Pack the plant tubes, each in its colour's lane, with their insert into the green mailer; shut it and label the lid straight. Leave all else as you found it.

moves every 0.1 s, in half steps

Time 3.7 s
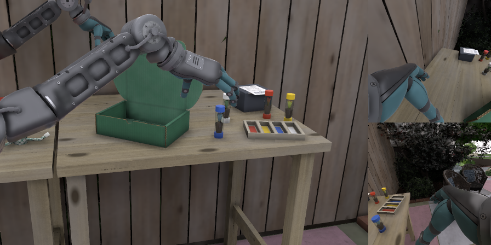C519 R514558472520582553597492477096t515488623i521606624m504606625r487607622e414555398 L436558605534588466449487415096t515512623i521394624m504394625r487393622e331559578

hold
R500496500 L500496500
R500484500e500484500 L500484500e500484500
R500470500e500468500 L500470500e500468500
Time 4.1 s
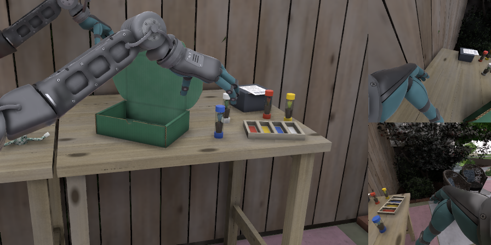C519 R514557472520582553597492477096t515488623i521606624m504606625r487607622e415554398 L436557605534588466449487415096t515512623i521394624m504394625r487393622e331559578

R500456500e500458500 L500456500e500458500
R500448500e504456500 L500448500e506458505
R500446500e504456500 L500446500e506456505
R502454500e502456500 L502454500e502456502
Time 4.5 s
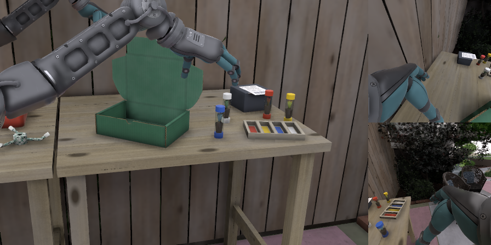C519 R514545472520582553597492477096t515488623i521606624m504606625r487607622e415545398 L436545605534588466449487415096t515512623i521394624m504394625r487393622e332550579

R500460500e500458500 L500460500e498456500
R500458500e500458500 L500458500e500458500
R500458500e500458500 L500458500e500458498
R500458500e498458500 L500460500e498458498
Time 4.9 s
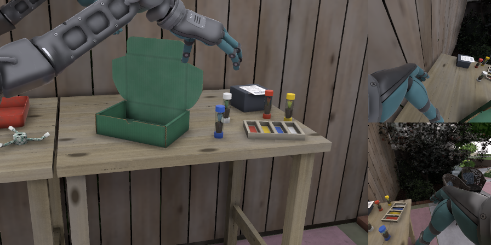C519 R514537472520582553597492477096t515488623i521606624m504606625r487607622e415536398 L436536605534588466449487415096t515512623i521394624m504394625r487393622e332541579

R500460500e498458500 L500462500e498458498
R500460500e500458500 L500460500e498458500
R500466500e496458500 L500464500e496458498
R500478500e494466499 L500476500e495464493
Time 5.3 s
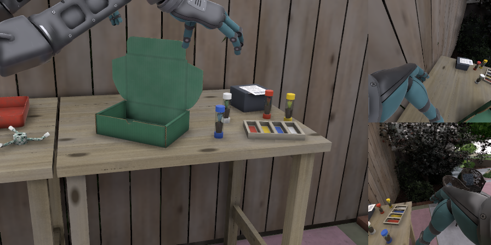C519 R514529472520582553597492477096t515488623i521606624m504606625r487607622e415527398 L436528605534588466449487415096t515512623i521394624m504394625r487393622e331532579

Le496484496
hold
hold
hold
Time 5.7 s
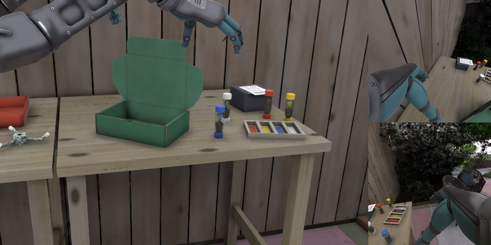C519 R514529472520582553597492477096t515488623i521606624m504606625r487607622e414525398 L436528605534588466449487415096t515512623i521394624m504394625r487393622e331530578

hold
L500500500
Ri498500500m500487500r500495501
Ri496500500m500461491r500472499
Ri495500500m501443468r501440477
Rm502452453r502440452
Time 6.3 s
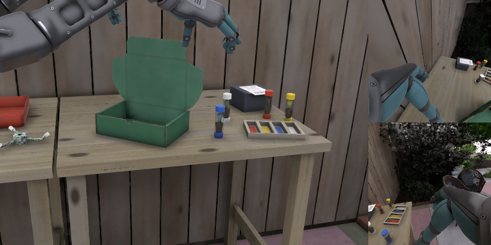C519 R514529472520582553597492477084t515488623i518606624m504568616r486576620e414525398 L436528605534588466449487415096t515512623i521394624m504394625r487393622e331530578

Ri498500500m502475459r504464451
Rr502491466
Rm501499492
Rr500500494
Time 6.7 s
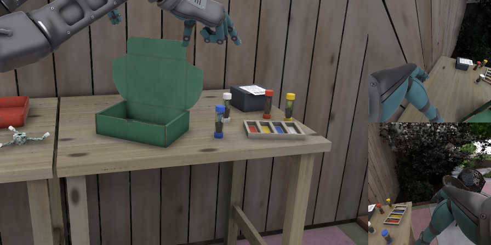C519 R514529472520582553597492477071t515488623i516605624m506544575r490540569e414525398 L436528605534588466449487415096t515512623i521394624m504394625r487393622e331530578

Rm500500499 L502502498502500500500
L505508494506500503500
L509518487511500505500
L516530480519498508500
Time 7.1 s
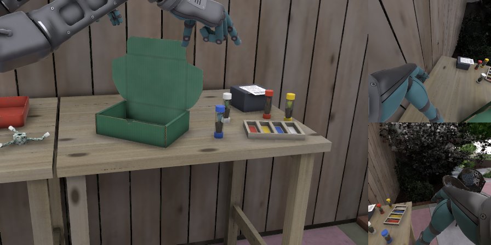C519 R514529472520582553597492477072t515488623i516605624m506544574r490540566e414525398 L437530604533590470449490414096t515512623i521394624m504394625r487393622e331529578

L519540472527498509500
L516546464533500508500
L511548459536500506500
L503546454538500504500
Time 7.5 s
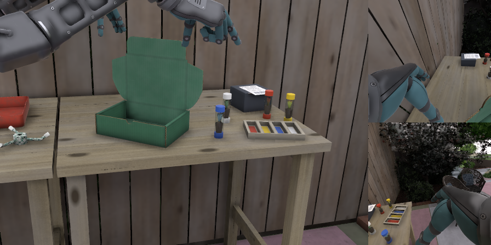C519 R514529473520582553597492477072t515488623i516605624m506544574r490540566e414525398 L440538599528595488450503413096t515512623i521394624m504394625r487393622e330530577

L497540451538500500500
L488536448537502496500e466492480
L478530443535504494500e458486481
L470522440535506492500e452482481
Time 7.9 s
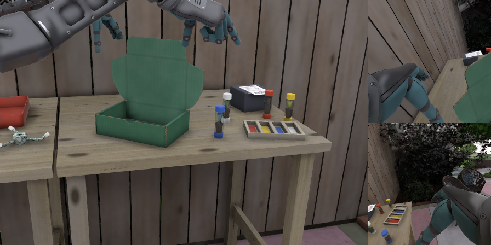C519 R514529472520582553597492477072t515488623i516605624m506544574r490540566e415525398 L438547588528595517450529419096t515512623i521394624m504394625r487393622e323528572

L467516436536510488500e448478480
L461510431534512486500e445474488
L457504429530516485500
L456496425528518485500
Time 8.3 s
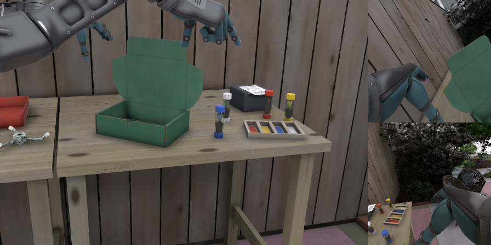C519 R514529472520582553597492477072t515488623i516605624m506544574r490540566e414525398 L432549576537586534448550431096t515512623i521394624m504394625r487393622e312523569

L454492425526520485500
L457488429524520484500
L464488442519518488500
L474490459513512491500
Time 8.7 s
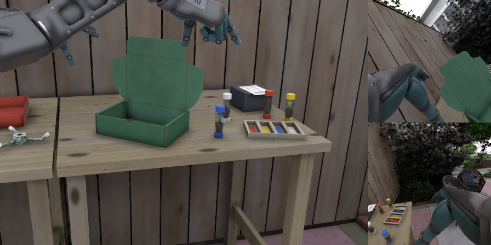C519 R514529472520582553597492477072t515488623i516605624m506544574r490540566e414525398 L423547559552573544445568451096t515512623i521394624m504394625r487393622e305517571

L485494474509508495500
hold
L500500498
hold
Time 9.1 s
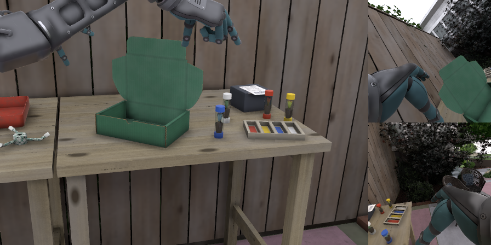C519 R514529472520582553597492477072t515488623i516605624m506544574r490540566e414525398 L421546556555571545445571456096t515512623i521394624m504394625r487393622e304516572

L500500500
B501500502
B505500508
B511500519
B518500532
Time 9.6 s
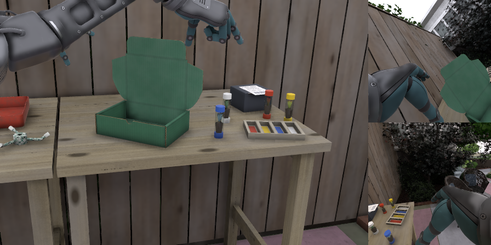C519 R517529479518582554598492480072t515488623i516605624m506544574r490540566e419525400 L422546559553571547447571453096t515512623i521394624m504394625r487393622e304516571

B526499543
B532498553
B537497561
B542495569
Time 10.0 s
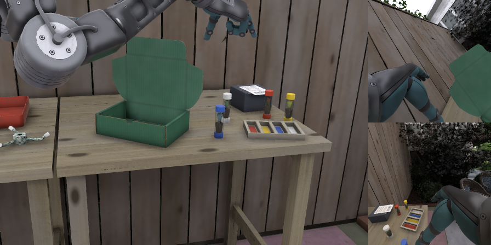C519 R529529502510582556599492494072t515488623i516605624m506544574r490540566e444525412 L423546569547571553454571447096t515512623i521394624m504394625r487393622e305516564

B545492574
B547489578
B548486580
B548484581
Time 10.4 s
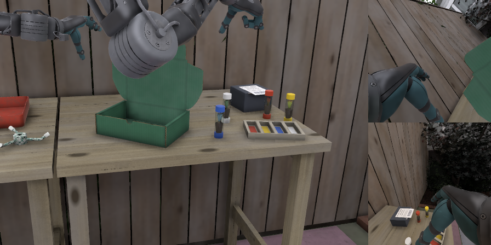C519 R542529541498582557598492516072t515488623i516605624m506544574r490540566e479525434 L425546582533571562467571438096t515512623i521394624m504394625r487393622e310516551

B546481580
B542479576
B537479571
B532479564
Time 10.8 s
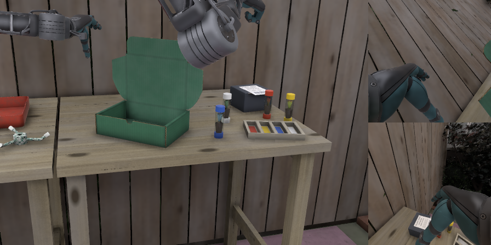C519 R548528582484582554591492540072t515488623i516605624m506544574r490540566e511525460 L424546593517571569483571431096t515512623i521394624m504394625r487393622e320516536

B527480556
B522483546
B516487536
B510491525
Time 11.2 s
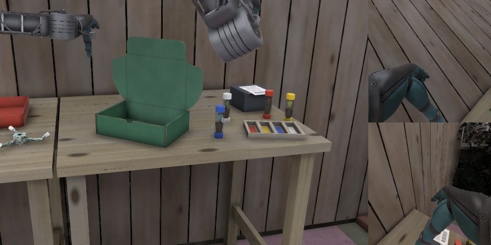C519 R548528601477582552585492551072t515488623i516605624m506544574r490540566e528525477 L423546596508571570492571430096t515512623i521394624m504394625r487393622e328516525

B505495513
hold
hold
hold
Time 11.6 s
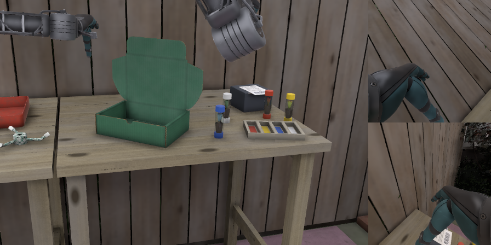C519 R547529603476582552585492552072t515488623i516605624m506544574r490540566e530525480 L423546596507571570493571430096t515512623i521394624m504394625r487393622e329516523

hold
R502502498t500501500i500499500
R503510492496502500500t500512501i499489501
R506520485490506499500
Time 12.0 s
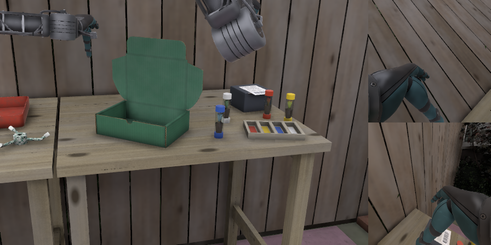C519 R548529602477583551585492552067t515491624i515602625m506544574r490540566e530525479 L423546596507571570493571430096t515512623i521394624m504394625r487393622e329516523

R511536471484510496500t500515501i500485501
R518552460478514496500t500513500i500486500
R522564450472516495500t500514500i500487500
R526570446468518495500t500513500i500488500
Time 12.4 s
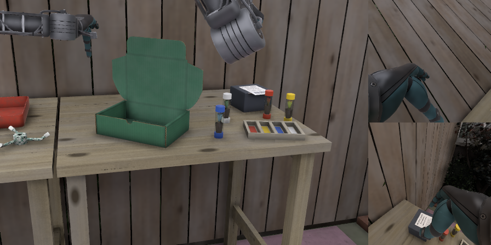C519 R552540594483590540589497545040t515508624i515584625m506544574r490540566e529525476 L423546596507571570493571430096t515512623i521394624m504394625r487393622e329516523

R526574445468518495500t500512500i500487500
R526576443468518495500t500510500i500488500
R526576443468520495500t500509500i500493500e501498490
R526574445468520495500t500507500i500496500
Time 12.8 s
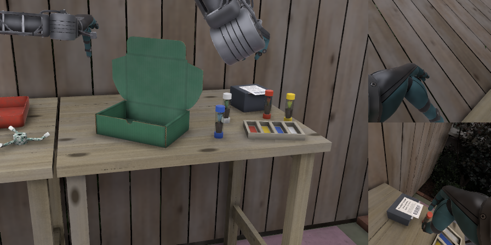C519 R558556581491598520595502532020t515521624i515570625m506544574r490540566e529525473 L423546596507571570493571430096t515512623i521394624m504394625r487393622e329516523

R526574445466518494500t500502500i500497500
R526576445466518494500i500499500
R526576445468520495500t501509498i501490498m500500499r500500499
R526576445468520495500t500502500i500499500m499500500
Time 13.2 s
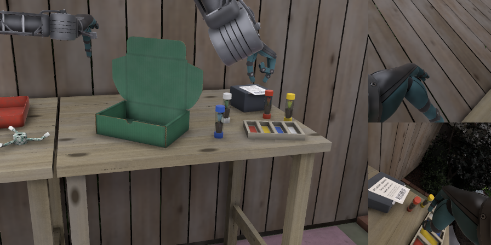C519 R564574567497600495599503516011t516528624i516565625m506543574r490540566e528526474 L423546596507571570493571430096t515512623i521394624m504394625r487393622e329516523

R526576445468518495500t501512497i501489497m500500499r500500498
R526574445468518495500t499497501i499504501m500500501r500500501
R524570448470518495500i499503501r500500501e500502520
R521562456474516495500
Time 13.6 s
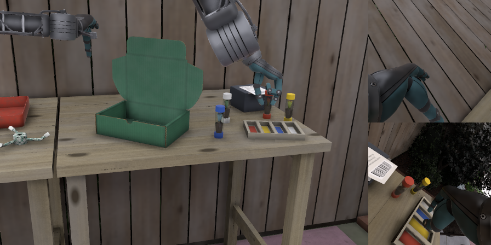C519 R569587556499597476600502504010t515529624i515565625m506543574r490540566e527527477 L423546596507571571493571430096t515512623i521394624m504394625r487393622e329516523

R518544468480512496500
R511530477488508499500
R505514489494502499500
R502504496498500500500
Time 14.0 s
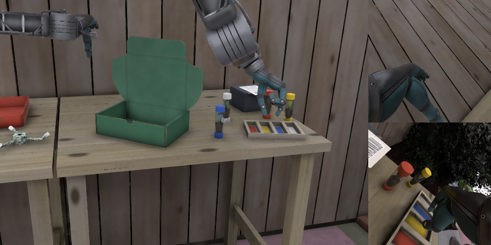C519 R572594550499594466600500498014t515526624i515567625m506543575r490540566e526527480 L423546596507571570493571430096t515512623i521394624m504394625r487393622e329516523

hold
hold
R500510496
R503520490
R504530482
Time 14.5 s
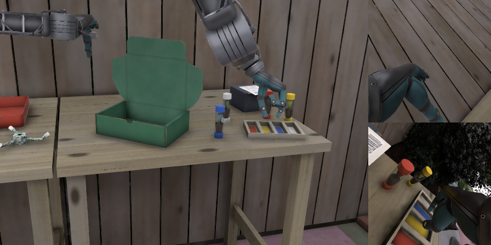C519 R572596549499594466600500498014t515526624i515567625m506543575r490540566e526528480 L423546596507571571493571430096t515512623i521394624m504394625r487393622e329516523

R504534480
R502536482
R502532486
R499526490
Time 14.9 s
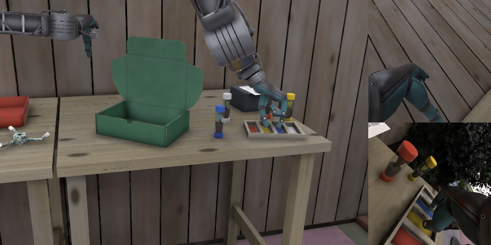C519 R573603546499594466600500498014t515526624i515567625m506543575r490540566e525528479 L423546596507571570493571430096t515512623i521394624m504394625r487393622e329516523

R499518492
R500510498
hold
R500502500i500501500
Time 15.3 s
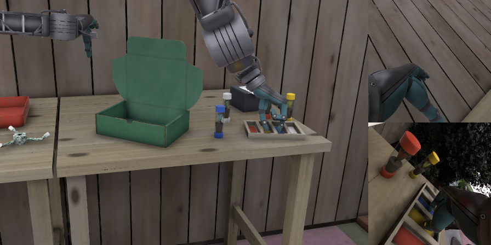C519 R573605545499594466600500498014t514526625i515566625m506543575r490540566e524528479 L423546596507571570493571430096t515512623i521394624m504394625r487393622e329516523

Rt501501500
Rt501507500i501495500
Rt501506500
Rt501506500
Rt500506500i500494500
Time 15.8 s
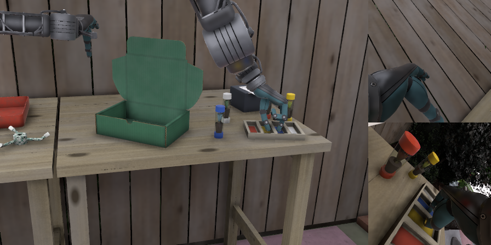C519 R573605545499594466600500498008t515531625i515564626m506543575r490540566e524528479 L423546596507571571493571430096t515512623i521394624m504394625r487393622e329516523

Ri500494500
Rt500505500i500493500
Rt500501499i501491499
Ri501490499
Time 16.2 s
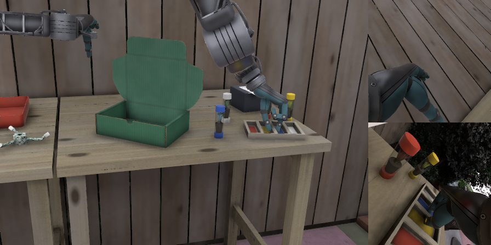C519 R573605545500594466600500498003t515534625i515560627m506543575r490540566e524528479 L423546596507571571493571430096t515512623i521394624m504394625r487393622e329516523

Ri501490498
Rt501508498i502491497m500500499r500500499
Rt502516496i503486494m500500497r500500497
Rt502521493i503482492
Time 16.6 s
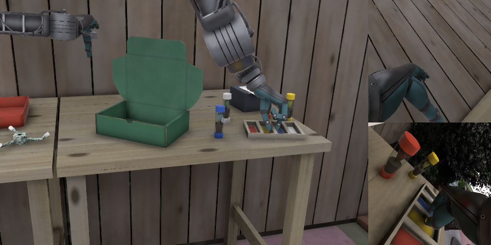C519 R573605545500594466600500498001t515534624i516556626m506544573r490540564e524528479 L423546596507571570493571430096t515512623i521394624m504394625r487393622e329516523

R496502500m500500497r500500497
R498498500m500500497r500500497
R498490498t502518494m500500497
R499474492500498500500t502516495i503484494m500500497r500500497
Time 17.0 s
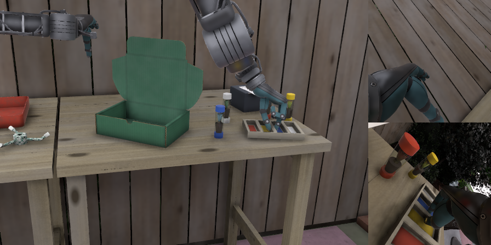C519 R573604544499594466600500498000t515535624i516556626m506544569r490540561e524528478 L423546596507571571493571430096t515512623i521394624m504394625r487393622e329516523

R500462482500496500500t501510497i502489496m500500497r500501497
R498452464500488498500t501509498i502491497m500500497
R494444445500480498500t501511497i502489496m500500497r500501497e524466410
R486440428498470498500t501513496i502487495m500500497e530448389
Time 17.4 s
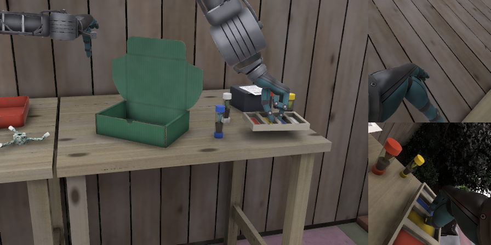C519 R572593536504594466600499509001t515535625i516557626m506544566r490541558e528524466 L423546596507571570493571430096t515512623i521394624m504394625r487393622e329516523

R477442419498464498500t502515495i502486495m500500497r500501498
R466450422498462498500t502517494i502484494m500501498
R459456429500462498500t502518493i503483493m500501498r500501499
R452462438500460500500i503482493r500501499
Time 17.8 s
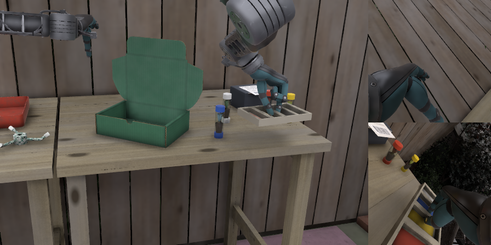C519 R565583520515594469593497536000t515536624i516557626m506545563r490542556e533509442 L423546596507571570493571430096t515512623i521394624m504394625r487393622e329516523

R448468446500460500500e533398435
R443474454500462498500e535402454
R440478459500462498500
R437482465498460500500
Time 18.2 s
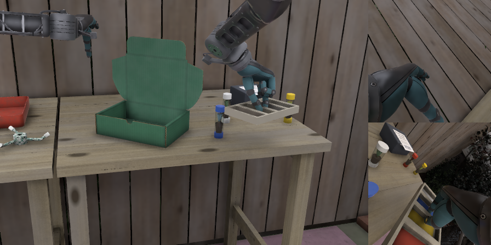C519 R554577510525594475579496562000t514536624i516557626m506545563r490543555e540488431 L423546596507571570493571430096t515512623i521394624m504394625r487393622e329516523

R435486469498460500500
R434490477500460500500e546428521
R432492480500462502500e554436540
R433494487500462500500e542458537
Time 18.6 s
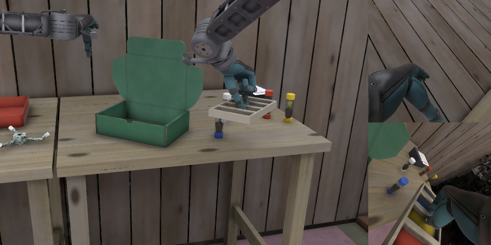C519 R540575506531594482558496582000t514536624i516557626m506545563r490543555e550473435 L423546596507571571493571430096t515512623i521394624m504394625r487393622e329516523

R433496489500462500500e525476525
R432498493500460500500t503515495i503484494e513488513
R434498497500460502500t502510497i502490496
R434502501500460502500t502508498i501491497
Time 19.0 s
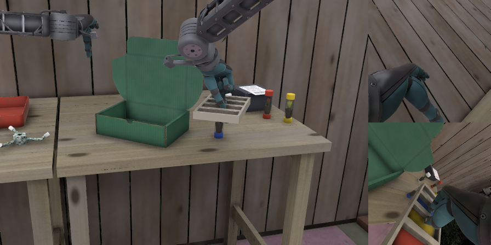C519 R526574505534594492532496595001t515535624i516557626m506545563r490543555e553470438 L423546596507571571493571430096t515512623i521394624m504394625r487393622e329516523

R433502503498460500500i501491497r500500501
R435502509500460500500m500500501
R436504513500462500500t501509497
R438504515500462500500t502510497i502490497
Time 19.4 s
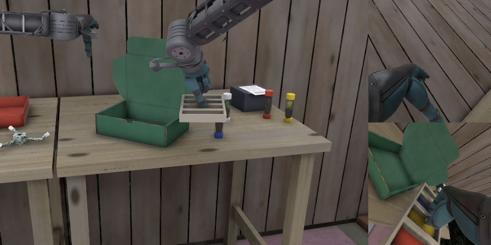C519 R512575507536593502503497600001t515535624i516557626m506545563r490543556e549473434 L423546596507571570493571430096t515512623i521394624m504394625r487393622e329516523

R436504519500460502500i501491497
R439506522500460502500t501509498
R441506524500460500500t501511497i501489496
R443506528500460500500t501513496i502487495
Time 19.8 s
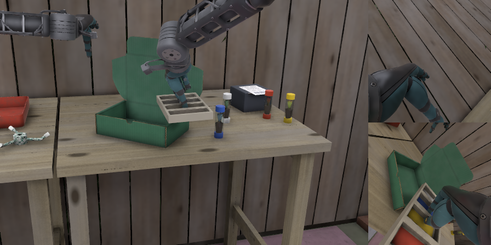C519 R499576512534593512474497597001t515535625i516557626m506545564r490543556e545479432 L423546596507571570493571430096t515512623i521394624m504394625r487393622e329516523

R442506530498460502500t502515495i503486495m500500499
R446508534498460502500t502513496i502488496r500500499
R446508536500460500500t502514495i502486495
R448508539500460500500t502516495i502484494
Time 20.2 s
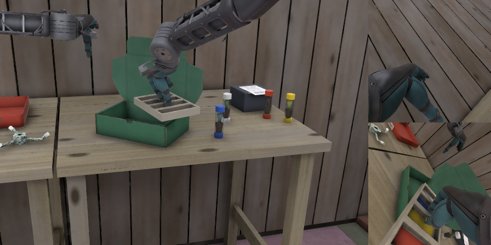C519 R489578518530594519451498587001t515535624i516557626m507545563r490543556e542487432 L423546596507571571493571430096t515512623i521394624m504394625r487393622e329516523

R450506539498460500500t502517494i503482493
R453506543498460500500t502518494i503481493
R453506545500460500500
R455508547500460500500
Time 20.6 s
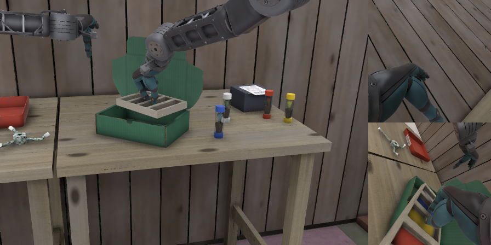C519 R476580528523594527426499567000t515536624i516557626m507545563r490543555e542497439 L423546596507571571493571430096t515512623i521394624m504394625r487393622e329516523

R458508550498460500500
R463506548498464500500
R467506543498468500500
R475504529500476500500
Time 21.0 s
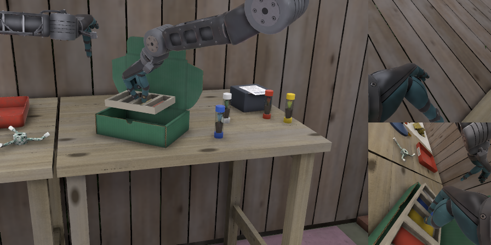C519 R468581538516594530411500546000t515536624i516557626m507545563r490543555e544506453 L423546596507571571493571430096t515512623i521394624m504394625r487393622e329516523

R486502521500484500500t502513496i502487495
R495502510500492500500t502511496i502489496
Rt502509497i502491497
R500500500r500500501
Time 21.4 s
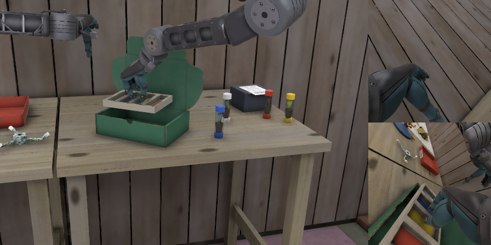C519 R467582540514594532409500541001t515535624i516557626m507545563r490543555e544507457 L423546596507571571493571430096t515512623i521394624m504394625r487393622e329516523

Rm500500501
Rt501509497i501491497
R504506504498500502500
R509516509496502504500
R515530514495502506500
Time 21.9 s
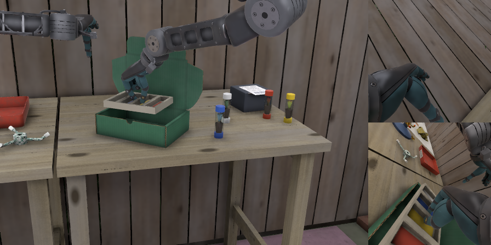C519 R468583541513594530409500542001t515535624i516557626m507545563r490543556e545508458 L423546596507571570493571430096t515512623i521394624m504394625r487393622e329516523

R515544512495502506500
R511556507
R506564505
R500562502
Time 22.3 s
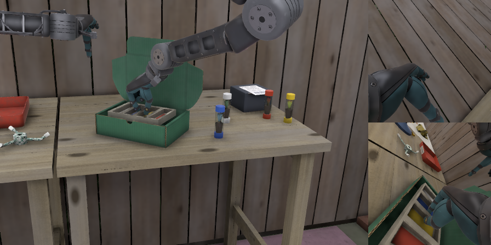C519 R470594542511595528410498543001t515535624i516557626m507545563r490543556e543510462 L423546596507571571493571430096t515512623i521394624m504394625r487393622e329516523

R500556502
R500542500t501510497i501490497
R500528500i501491497
R500516500
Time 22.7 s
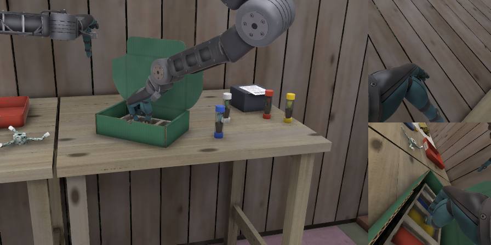C519 R470604543511595528410498543001t515535624i516557626m507545563r490543556e541514463 L423546596507571570493571430096t515512623i521394624m504394625r487393622e329516523

R500510500t501509498
hold
Rt501510497i502490497
Rt501512496i502489496
Rt501514495i502487495
Rt501511497i502489497
Rt501504499i501496499
Rt500499500i500501500
Rt500497500i499504500
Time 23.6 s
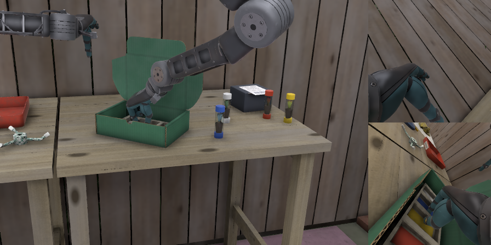C519 R470605543511595528410498543002t515534625i516558626m507545564r490543556e540514464 L423546596507571571493571430096t515512623i521394624m504394625r487393622e329516523

Rt500495500i499506500
Rt500493500i499508499m500501503r500498504
Rt500492500i499508499m500499506r500497506
Rm500499504r500497507
